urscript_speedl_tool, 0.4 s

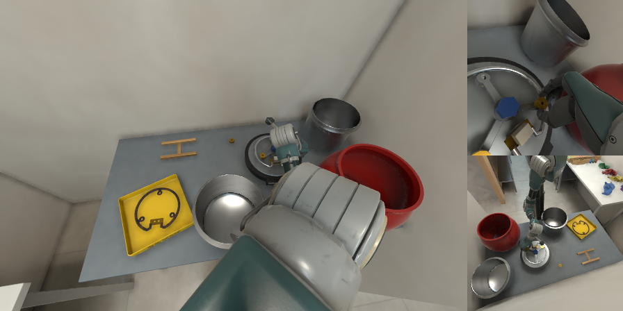R 249 631 430, 0 100 0, 89 0 46, 18, tips 14 31 124, 24 67 126, 6 63 124, -10 43 56, -22 41 51. Base. Head -48 56. Camera 733, 0 83 56, 100 0 0

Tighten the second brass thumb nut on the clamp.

speedl(in_tool([0.000, 0.005, 0.002, -0.01, 0.01, -1.35]), a=5)
rq_move(189)
set_thumb([-0.003, -0.016, 0.001])
set_index([0.001, 0.015, 0.001])
set_middle([0.000, 0.014, 0.001])
set_ring([0.000, 0.000, 0.000])
set_little([0.000, 0.000, 0.000])
set_base([0.000, 0.000, 0.000])
set_head([0.00, 0.00])
